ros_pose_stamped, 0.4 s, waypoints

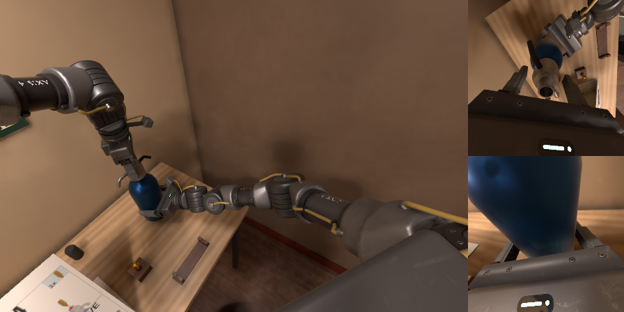R 638 95 74, 52 79 -31, 84 -55 0, 96. L 636 90 265, 1 0 -100, -100 1 -1, 70. Base. Camera 126 -31 741, 65 -27 -71, -39 -92 0
right_pose: {position: {x: 0.6375, y: 0.0952, z: 0.0741}, orientation: {x: -0.713, y: -0.384, z: -0.515, w: 0.279}}
right_gripper: {position: 0.0957}
left_pose: {position: {x: 0.6356, y: 0.0899, z: 0.2650}, orientation: {x: -0.705, y: 0.710, z: -0.003, w: 0.001}}
left_gripper: {position: 0.0703}
base: {forward: 0.0000, left: 0.0000, turn_left: 0.000}

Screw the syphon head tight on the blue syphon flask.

right_pose: {position: {x: 0.6375, y: 0.0950, z: 0.0750}, orientation: {x: -0.713, y: -0.383, z: -0.515, w: 0.280}}
right_gripper: {position: 0.0857}
left_pose: {position: {x: 0.6357, y: 0.0899, z: 0.2976}, orientation: {x: -0.826, y: 0.564, z: -0.003, w: 0.002}}
base: {forward: 0.0002, left: 0.0000, turn_left: 0.000}
